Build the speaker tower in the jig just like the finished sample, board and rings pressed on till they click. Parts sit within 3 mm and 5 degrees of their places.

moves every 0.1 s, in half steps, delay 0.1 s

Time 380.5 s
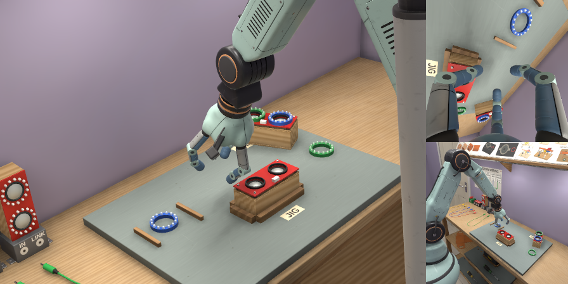C529 R488663520476593528441463572053t500464646i529517646m471517646e542540458

R413536472483506489500i504502501
R422532476475504483500
R433530481473504479500
R442532485473504479500
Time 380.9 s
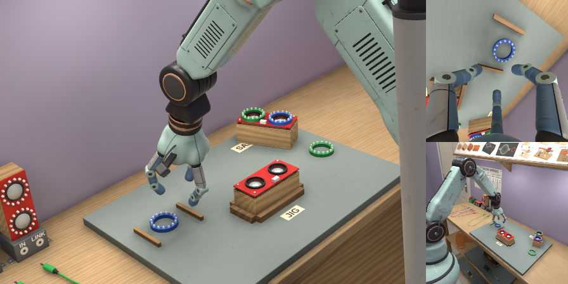C529 R470670514487598515441480578060t500462647i533519647m467519647e529549462

R457532488478502483500
R470530491483500486500
R485518497490500493500
R496508499
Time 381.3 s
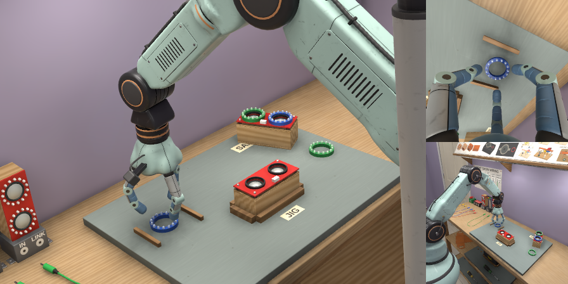C529 R461677511500600501441500581061t500462647i533519647m467519647e517562467

R500500500500500500500
hold
R500500500
hold
hold
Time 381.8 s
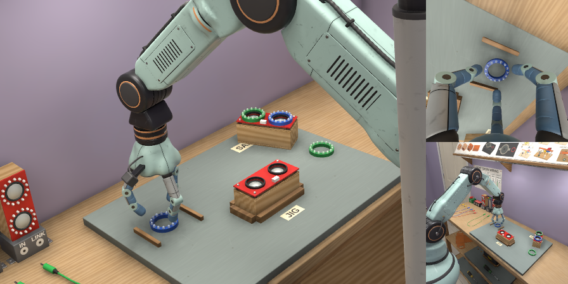C529 R461677511500600500441500581061t500462647i533519647m467519647e516563468

R502516501
R503532502
R503534502
R502524501
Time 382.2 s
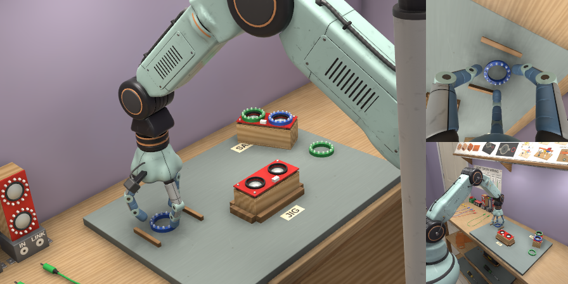C529 R462682511500600500441500581061t500462647i533519647m467519647e515565469

hold
hold
Rt500505500i496497500m504498500
hold
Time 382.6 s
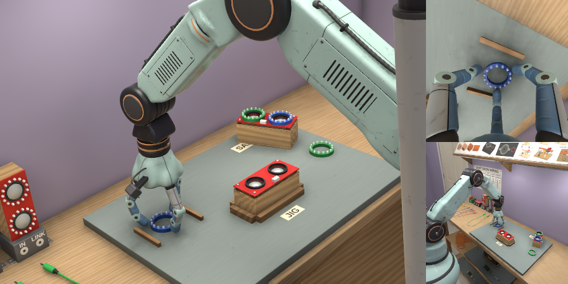C529 R462684511500600500441500581060t500462647i533519647m467519647e515566470

Rt500505500i496497500m504498500
Rt500505500i495498500m504498500
Rt500502499i497499499m503498499
R500502500t500505499i493496498m507496498
Rt500505498i493495497m508495497
Rm507496498
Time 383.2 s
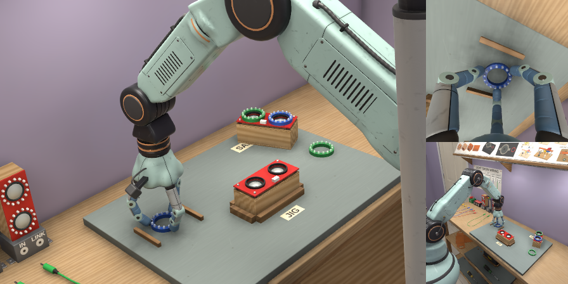C529 R462684512500600500441500581052t500466647i529517647m471517647e515566470

hold
hold
R500482500
R504460501500502500500
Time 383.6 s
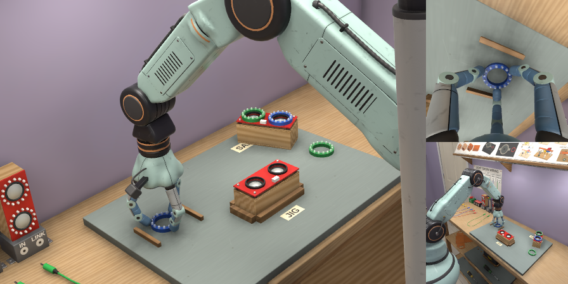C529 R462683511500600500441500581051t500466646i529516646m471517646e515567470

R518438505502504501500
R534430511500504500500
R557436519500506500500
R574454526500506500500
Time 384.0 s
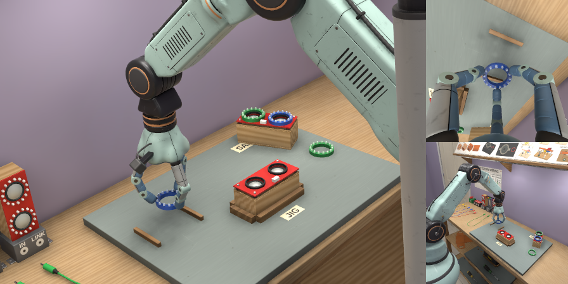C529 R467670513500600501443499582051t500466646i529516646m471517646e520559467

R585470531500506500500
R588484531498508499500
R592490531498508499500
R590492532501508498500
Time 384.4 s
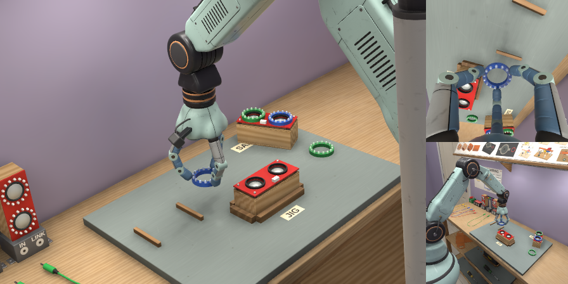C529 R486664520499600500448500585051t500466646i529516646m471517646e531551467

R590492532501508498500
R591494530498506499500
R591498530498506499500
R585504531501506498500
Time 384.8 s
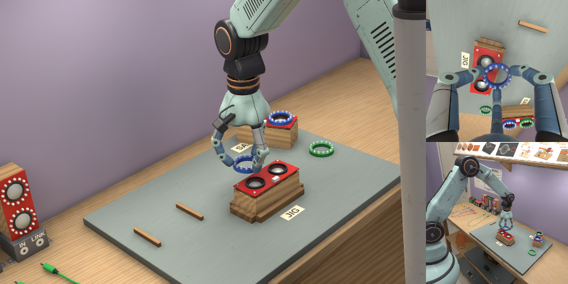C529 R506663526499600500452500588051t500466646i529516646m471517646e541547468

R566510523
R541516514501502498500
R518512505
hold
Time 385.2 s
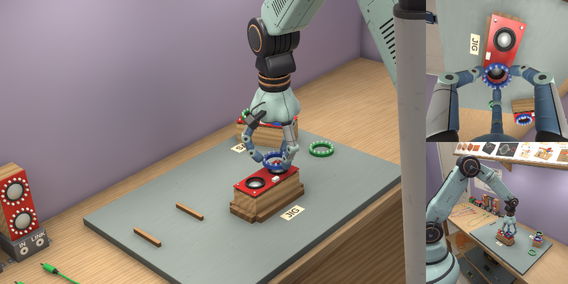C529 R519665531499600500455499589051t500466646i529516646m471517646e546546471

hold
hold
hold
R500506500498500499500
R500510500
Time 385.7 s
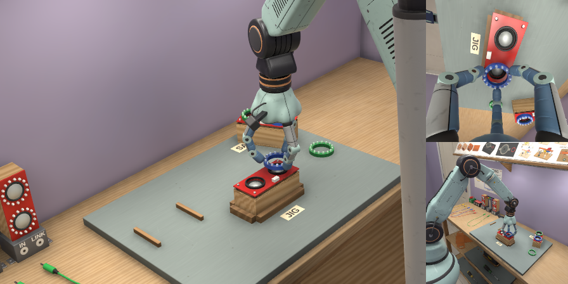C529 R519665531500600500455500589051t500466646i529516646m471517646e546546471

R500512500
R500510500501500498500
R500510500
R498508499
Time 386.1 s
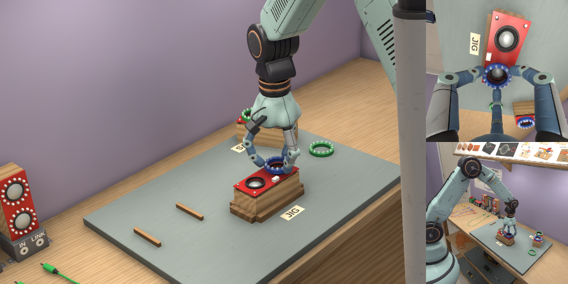C529 R519668531501600500455500589051t500466646i529516646m471517646e546547472

R498508499
R500506500
hold
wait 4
R500506500t500511497i487493496m513491495
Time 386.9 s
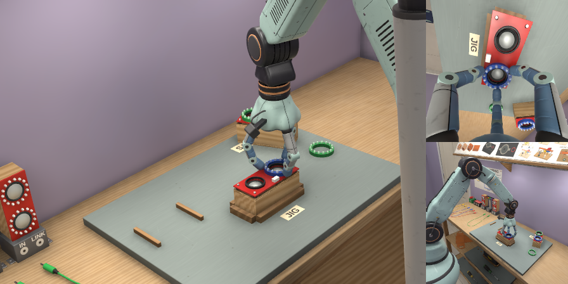C529 R519669531501600500455500589051t500466646i529516646m471517646e545548473

R500510500t500518493i478487491m522486490
R500514500t500522492i474485488m526484487
R500520500i474485488
R500522500
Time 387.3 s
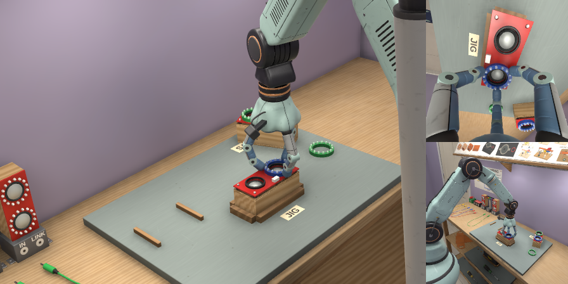C529 R519670531501600500455500589049t500468646i528516645m472516645e545548473

R500524500m526485488
hold
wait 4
R500514500
R500508500t500516495i480489493m520488493
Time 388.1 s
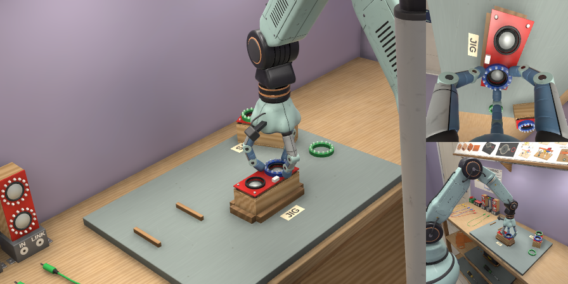C529 R519670531501600501455500589049t500468646i528516645m472516645e545549473

R500504500t500506498i493496498m507496498
R500500500t500499500i501500500m499500500
Rt500498500i502501500m498501500
Rt500498500
hold
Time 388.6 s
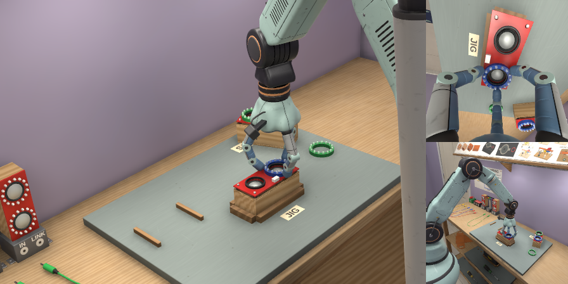C529 R519670531501600500455500589053t500466646i530517646m470517646e545548473

R500498500t500499500i501500500
R502482501503500502500
R502466501509498504500
R508460506520498506500t500499500i500501500m499501500
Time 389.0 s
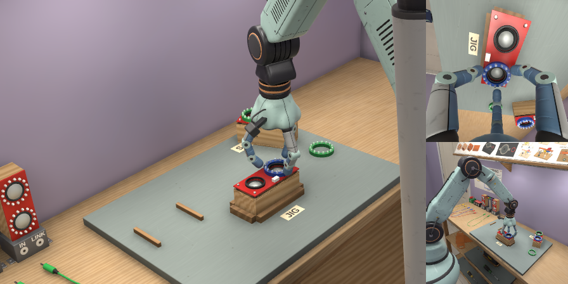C529 R519667531500600502454498589055t500464646i531517646m469518646e546547472

R514464515529496508500t500498500i501501500m498501500
R522476527530494509500t500498501i502502501
R529490539532494507500m498501501
R536502551532492507500
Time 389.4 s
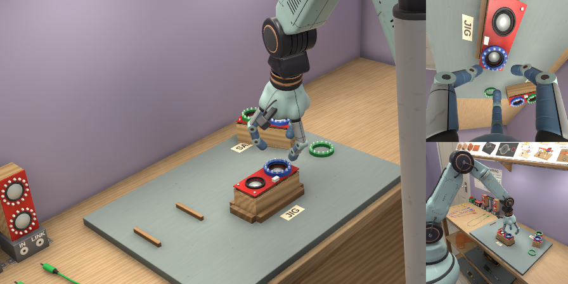C529 R522661536493597522452477585059t500462646i532518646m468519646e550541464

R543514558530490506500
R549524567522490500500
R552530572509488497500
R551532574495488494500
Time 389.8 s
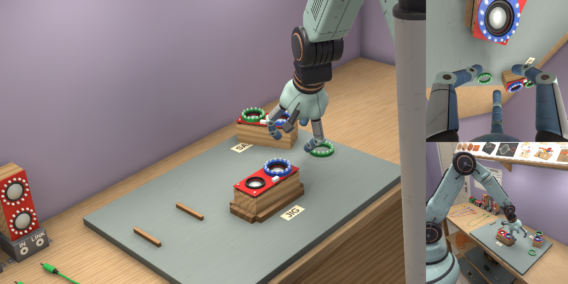C529 R532664550489591539447461575061t500462647i533519647m467519647e554542468

R548532572482488490500
R539528563475490488500
R533524551472494488500
R527522542471494490500
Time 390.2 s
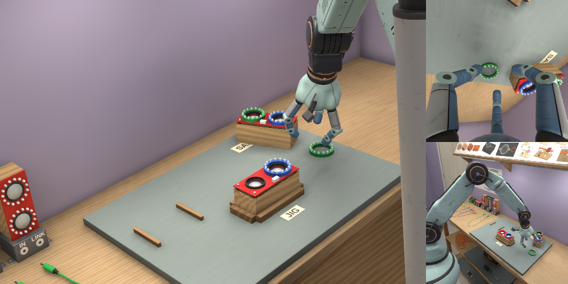C529 R541671564492597524438477575061t500462647i533519647m467519647e556552482

R523524537471494490500
R519526530473496489500
R513526521478498493500
R507516512
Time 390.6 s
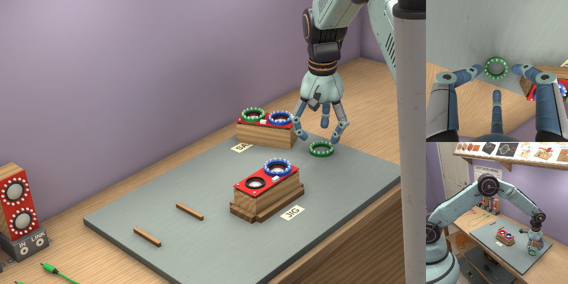C529 R546676571499600502434498575061t500462647i533519647m467519647e557566495

R502506504498500499500
hold
hold
hold
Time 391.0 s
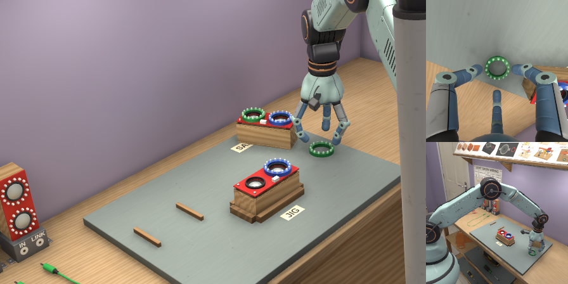C529 R547677572500600500434500575061t500462647i533519647m467519647e557570498

R499518497
R498534492
R497534493
R498520499
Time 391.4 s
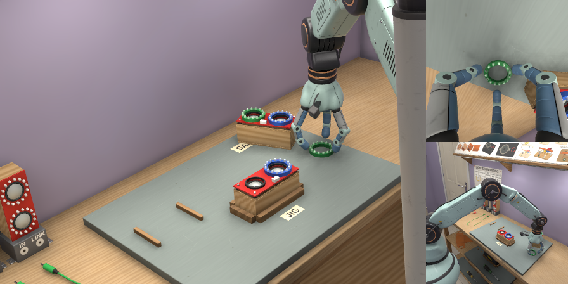C529 R546682571500600500434500575061t500462647i533519647m467519647e557571499

R500512500
hold
hold
Rt500505500i496497500m505497500
hold
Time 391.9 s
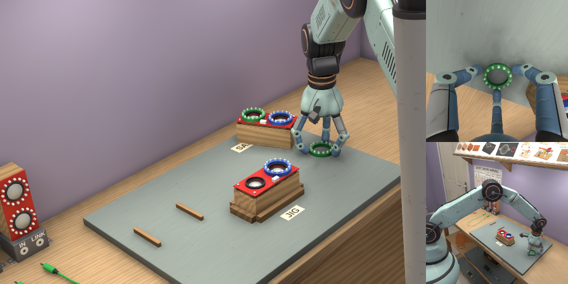C529 R546684571500600500434500575061t500462647i533519647m467519647e556573500

Rt500505500
Ri499500500m501499500
Rt500504499i496498499m505497499
Rt500506498i492496498m508495497
hold
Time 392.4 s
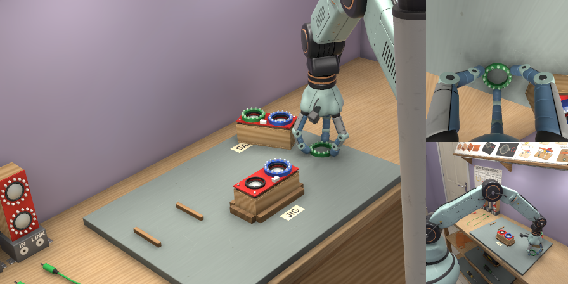C529 R546684571500600500434500575052t500467647i530517647m470517647e556573500

Rt500506499i492495498m508495498
Rm508496498
hold
Rt500506498
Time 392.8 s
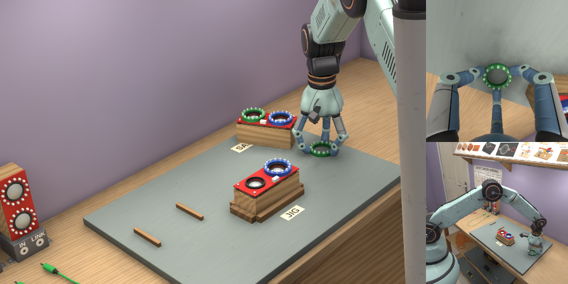C529 R546684571500600500434500575051t500467647i530517647m471517647e556573500

R500496500
R499480497
R496460495500496500500
R483442479500492500500
R468434459500490500500
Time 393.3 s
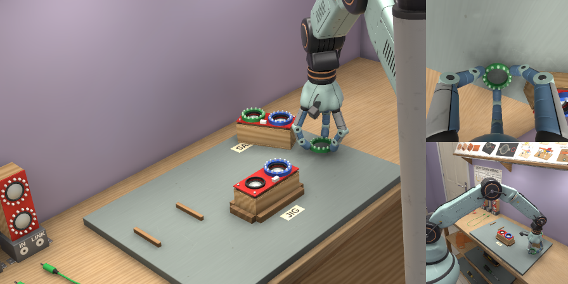C529 R546680570500600500434500575051t500467647i530517647m471517647e556570498

R454442440500488500500
R445460428500486500500
R441472423498486499500
R439478422497486501500
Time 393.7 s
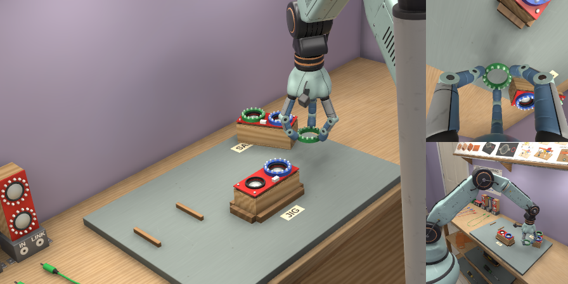C529 R537668558500600501427499568051t500467647i530517647m471517647e553557487

R438480421499484502500
R437480418499484502500
R439482419498486499500
R439484422498486499500
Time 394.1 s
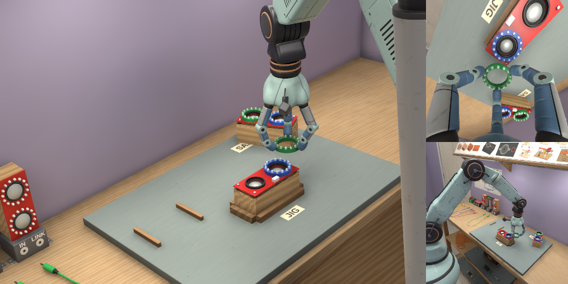C529 R523663541500600501419499559051t500467647i530517647m471517647e548549475

R438492421497486501500
R443504425499488502500
R460518446499492502500
R477528470497494501500
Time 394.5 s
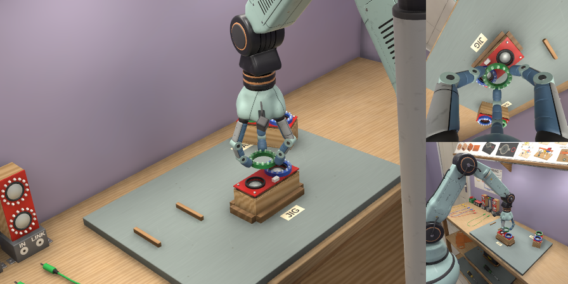C529 R510661523500600501414500551051t500467647i530517647m471517647e544544465

R489522488
hold
R500500500
Ri491497498
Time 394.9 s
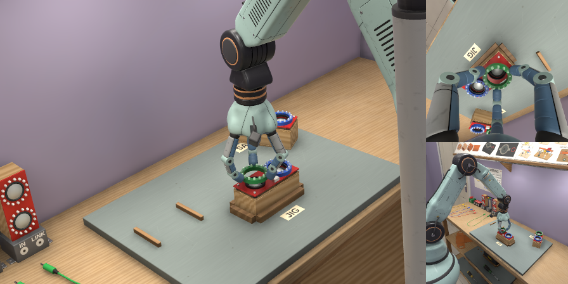C529 R507665519500600500413500549051t500467647i530517647m471517647e542545466

hold
hold
R500506500502500501500
R501514498
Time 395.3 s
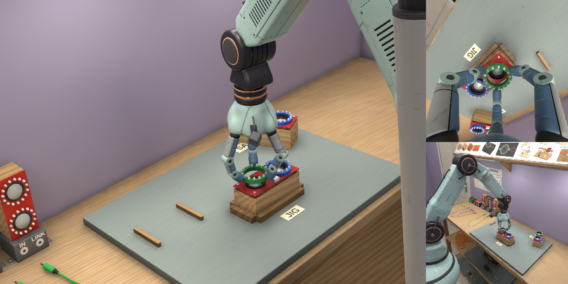C529 R507665519500600500413500549051t500468646i529518647m471517647e542545466

R501514498
R500510500i492495498
R500510500
R500508500
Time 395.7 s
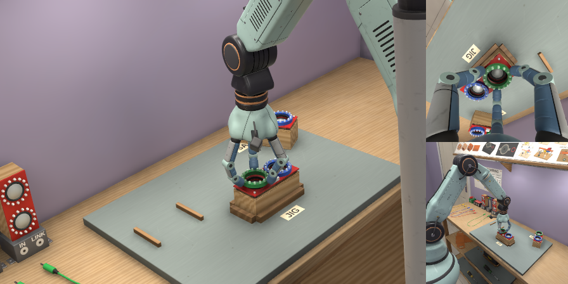C529 R507668519500600500413499549051t500468646i529518647m471517647e541545466

R500508500
R500506500
hold
hold
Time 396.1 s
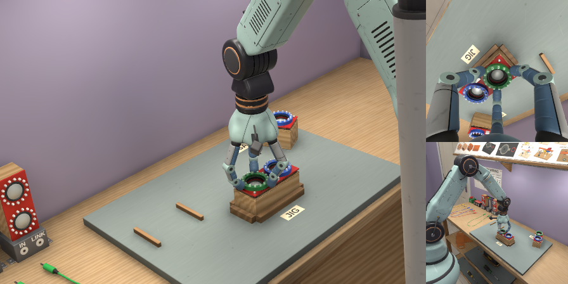C529 R507670519500600500413499549051t500468646i529517647m471517647e541546467

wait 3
R500506500t500511497i485492495m515492495
R500512500t500518494i476486490m524487490
R500516500t500522491i472484486m529485486
R500520500
R500522500t500521492m528485487
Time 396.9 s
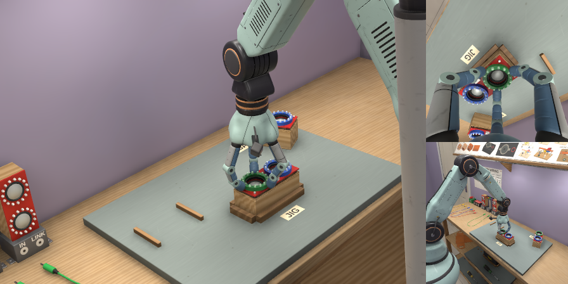C529 R507670519499600501413499549049t500469646i529516646m472517646e541546468

R500524500i473485488m527484487
R500524500
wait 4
R500516500
R500508500t500516494i479488492m521488492
R500504500t500506498i493496498m508496498
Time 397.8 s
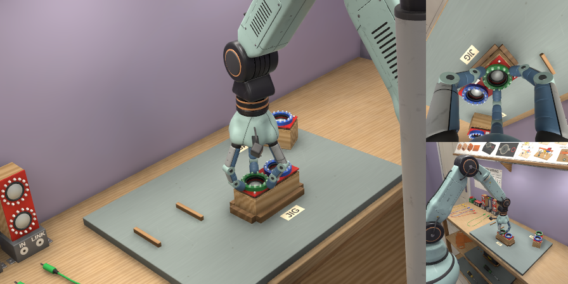C529 R507670519499600501413499549049t500469646i529516645m472516645e541547468

R500500500t500499500i501500500m499500500
R500500500t500497500i502501500m498501500
R500500500
hold
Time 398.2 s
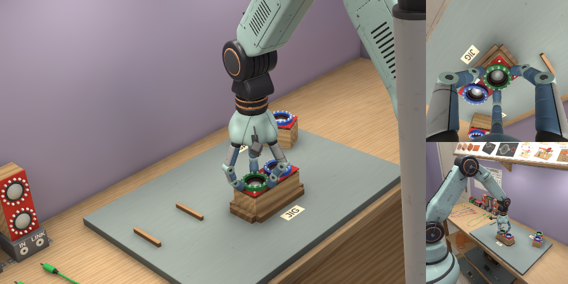C529 R507670519500600500413499549053t500467646i531517646m470517646e541546467

R500496500t500494500i505503500m495503500
R498478496503500502500t500485501i512507501m487508501
R491458492505500506500m488507501
R474446475511500515500
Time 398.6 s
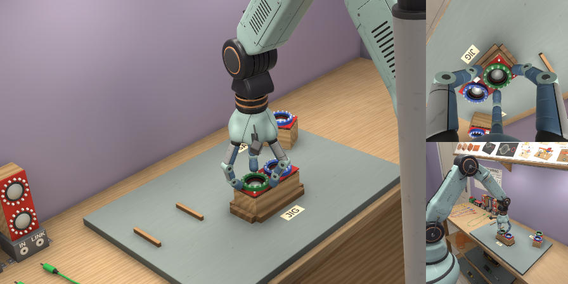C529 R507668519499600501413498549065t500460646i535520646m465520646e542545466

R456444458519500522500t500496500
R449448451522500525500i502501500
R447452450524500526500i501501500
R446454451522500527500
